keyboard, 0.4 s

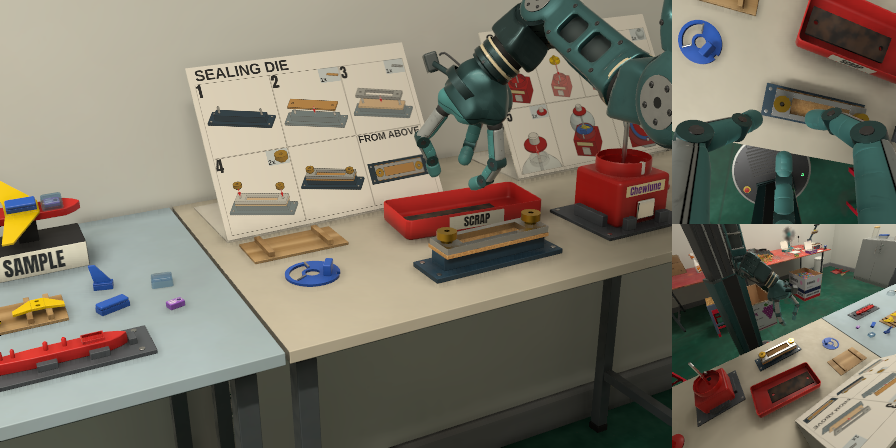R 158 350 1080, -14 94 30, 98 10 15, 49, tips 0 -33 152, 28 16 153, -28 16 152. Base. Camera 517, -1 37 93, 100 4 0

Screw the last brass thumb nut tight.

> d6 r29 s12 i9 j6 middle -1 0 0
